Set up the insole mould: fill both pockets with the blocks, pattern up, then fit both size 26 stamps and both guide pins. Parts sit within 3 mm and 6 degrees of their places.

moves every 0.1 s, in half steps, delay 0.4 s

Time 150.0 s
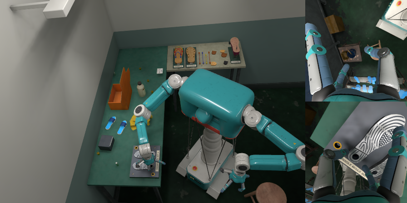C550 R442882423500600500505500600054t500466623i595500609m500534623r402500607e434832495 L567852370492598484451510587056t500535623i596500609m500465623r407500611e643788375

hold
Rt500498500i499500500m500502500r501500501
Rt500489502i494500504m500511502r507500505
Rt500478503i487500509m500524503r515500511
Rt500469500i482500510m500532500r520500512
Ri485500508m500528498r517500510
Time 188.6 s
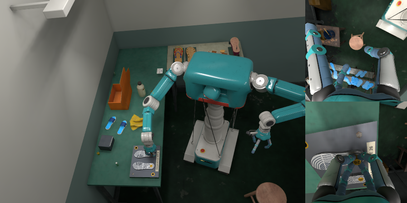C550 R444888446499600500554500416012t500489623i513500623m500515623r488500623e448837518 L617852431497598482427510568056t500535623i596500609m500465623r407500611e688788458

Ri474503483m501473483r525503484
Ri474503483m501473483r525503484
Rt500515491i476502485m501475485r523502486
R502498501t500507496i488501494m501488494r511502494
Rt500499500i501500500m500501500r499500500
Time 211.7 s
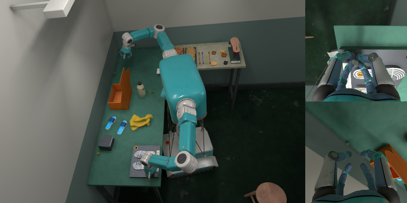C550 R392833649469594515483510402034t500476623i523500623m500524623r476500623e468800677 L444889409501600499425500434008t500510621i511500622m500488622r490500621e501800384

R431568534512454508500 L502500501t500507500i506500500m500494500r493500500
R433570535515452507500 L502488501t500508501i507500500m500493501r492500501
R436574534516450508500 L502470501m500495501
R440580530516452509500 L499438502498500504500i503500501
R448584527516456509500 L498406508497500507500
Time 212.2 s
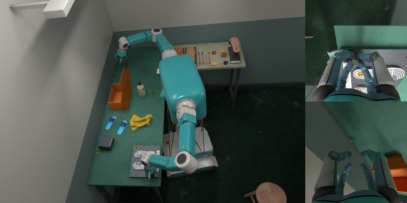C550 R375850656462592510514517402034t500476623i523500623m500524623r476500623e463809676 L444889409501600499425500434017t500514622i516500622m500484622r486500621e501800384

R464580521514466508500 L492388523497500512500
R476572513512474508500 L485388542496500514500
R488554508509484504500 L475400563498500514500
R497534503504492502500 L467416577498500514500
R499514502502496501500 L466440579497500512500
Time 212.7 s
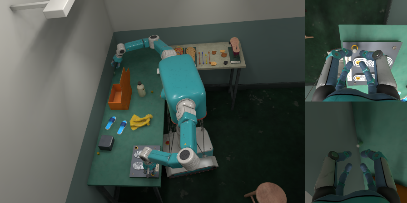C550 R359874663452587504552532421034t500476623i523500623m500524623r476500623e457822671 L442868412494600496425493434027t500521623i521500623m500480623r480500623e506789385

R500504500 L469460572498500508500
R500500500 L478484552500500504500
L488500532
L496504514499500502500
hold
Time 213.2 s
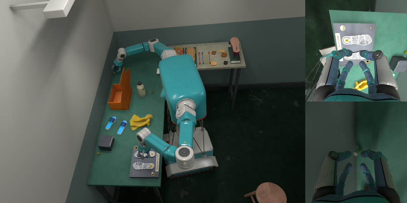C550 R358881664450587504556536426034t500476623i523500623m500524623r476500623e456827669 L433850432483598494426484435027t500521623i521500623m500480623r480500623e497791385

hold
L500498500
hold
hold
R496506500499500502500t500503500i497500500m500497500r503500500
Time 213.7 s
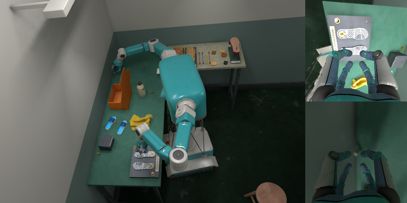C550 R358881664450587504556536425034t500476623i523500623m500524623r476500623e456827669 L432851434483598493426483435027t500521623i521500623m500480623r480500623e492794386

R490514498500500504500t500505498i493500498m500494498r507500498
R487518499499500506500t500502500i498500500m500498500r502500500
R489518499t500506498i492500497m500492497r508500497
R493516501t500499501i501500501m500502501r499500501
R494514499i502500501m500502501
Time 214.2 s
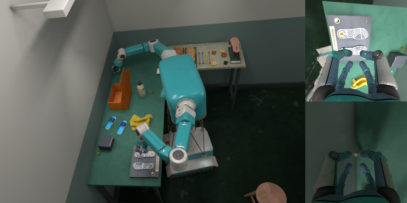C550 R357883664449586504556536425029t500479623i521500623m500521623r479500623e456828669 L432851434483598493426483435027t500521623i521500623m500480623r480500623e492794386

R496508498
Rm500501501
hold
hold
R502500501
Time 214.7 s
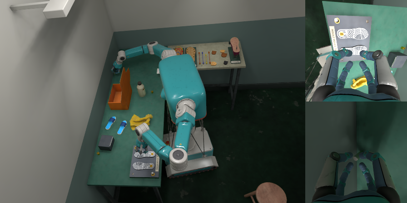C550 R354887664447585503555537425027t500480623i520500623m500520623r480500623e454831667 L432851434483598493426483435027t500521623i521500623m500480623r480500623e492794386

R499504502
R499508502502500501500
R497508501
R499508502
R500508500
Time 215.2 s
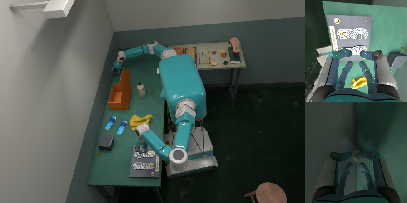C550 R354888664447585503555537425028t500479623i520500623m500521623r480500623e454832666 L432851434483598493426483435027t500521623i521500623m500480623r480500623e492794386

R500508500
R500506500
hold
hold
hold
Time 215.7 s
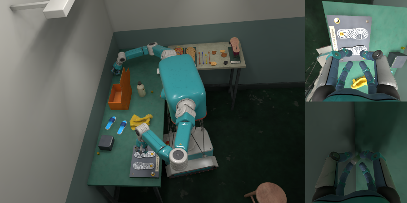C550 R354891664447585504555538426028t500479623i520500623m500521623r480500623e453833665 L432851434483598493426483435027t500521623i521500623m500480623r480500623e492794386

R500498500t500505500i495500500m500495500r505500500
R497498501497500501500
Rt500505500i495500500m500495500r505500500
Rt500505500i494500500m500494500r506500500
Rt500505500i495500500m500494500r505500500
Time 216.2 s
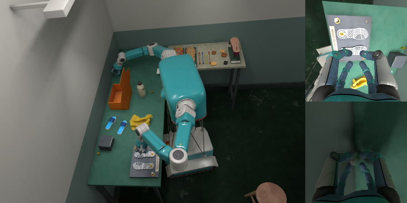C550 R354892664447585504555538426024t500481623i519500623m500519623r481500623e453833665 L432851434483598493426483435027t500521623i521500623m500480623r480500623e492794386

Rt500505500i494500500m500494500r506500500
Rt500500499i494500499m500499499r501500499
Rt500504497i495500497m500493496r507500496
Rt500508495i490500494m500488493r512500493
Rt500506498i493500496m500491496r510500496
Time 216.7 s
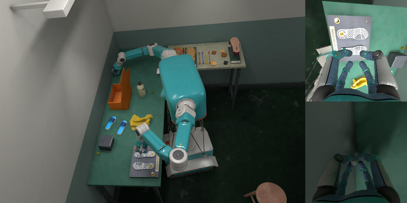C550 R353891664447585503555537425014t500487624i513500624m500514625r486500624e453834665 L432851434483598493426483435027t500521623i521500623m500480623r480500623e492794386

Rt500505498r508500496
R504494500
R512492499
R525490498
R537492497
